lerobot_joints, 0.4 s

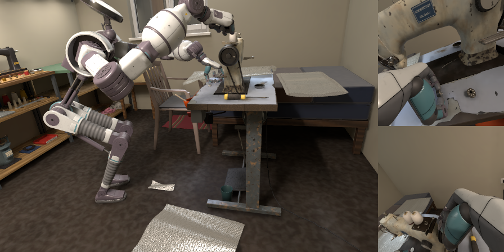R joints 101 67 -30 104 83 -66 66, 810 -355 1071, 24 72 -65, 95 -32 0, 0, tips 30 54 100, 26 60 154, 8 55 93. L joints 116 33 -79 105 50 -70 67, 815 -40 761, 0 -17 -99, -98 19 -3, 9, tips 24 -37 133, 26 -77 136, 9 -56 79. Torso joints 214. Base. Camera 522 -1602 1132, 6 92 -39, 99 -10 -8
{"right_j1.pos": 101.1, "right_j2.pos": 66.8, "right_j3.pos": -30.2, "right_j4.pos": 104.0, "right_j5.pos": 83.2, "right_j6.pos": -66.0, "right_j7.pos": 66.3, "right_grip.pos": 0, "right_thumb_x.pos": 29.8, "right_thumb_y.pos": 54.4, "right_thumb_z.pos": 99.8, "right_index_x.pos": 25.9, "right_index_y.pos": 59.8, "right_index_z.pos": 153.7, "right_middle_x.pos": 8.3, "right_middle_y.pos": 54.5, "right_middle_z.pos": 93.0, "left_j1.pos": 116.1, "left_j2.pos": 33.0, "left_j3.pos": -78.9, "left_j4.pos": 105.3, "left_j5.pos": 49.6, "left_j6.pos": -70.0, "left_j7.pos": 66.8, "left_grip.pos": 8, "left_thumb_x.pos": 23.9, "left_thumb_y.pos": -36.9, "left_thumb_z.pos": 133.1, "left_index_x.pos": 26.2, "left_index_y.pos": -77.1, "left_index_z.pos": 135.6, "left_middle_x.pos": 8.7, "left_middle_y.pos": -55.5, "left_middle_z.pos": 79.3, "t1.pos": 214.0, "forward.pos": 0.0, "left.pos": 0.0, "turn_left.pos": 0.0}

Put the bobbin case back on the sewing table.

{"right_j1.pos": 101.1, "right_j2.pos": 66.8, "right_j3.pos": -30.2, "right_j4.pos": 104.0, "right_j5.pos": 83.2, "right_j6.pos": -66.0, "right_j7.pos": 66.3, "right_grip.pos": 0, "right_thumb_x.pos": 30.1, "right_thumb_y.pos": 54.3, "right_thumb_z.pos": 99.9, "right_index_x.pos": 26.1, "right_index_y.pos": 58.9, "right_index_z.pos": 153.4, "right_middle_x.pos": 8.3, "right_middle_y.pos": 54.5, "right_middle_z.pos": 92.9, "left_j1.pos": 119.9, "left_j2.pos": 30.1, "left_j3.pos": -82.4, "left_j4.pos": 104.9, "left_j5.pos": 48.0, "left_j6.pos": -74.8, "left_j7.pos": 59.4, "left_grip.pos": 0, "left_thumb_x.pos": 24.4, "left_thumb_y.pos": -40.8, "left_thumb_z.pos": 131.8, "left_index_x.pos": 27.3, "left_index_y.pos": -73.9, "left_index_z.pos": 134.0, "left_middle_x.pos": 8.7, "left_middle_y.pos": -55.0, "left_middle_z.pos": 80.0, "t1.pos": 214.0, "forward.pos": -0.1, "left.pos": 0.1, "turn_left.pos": 0.0}
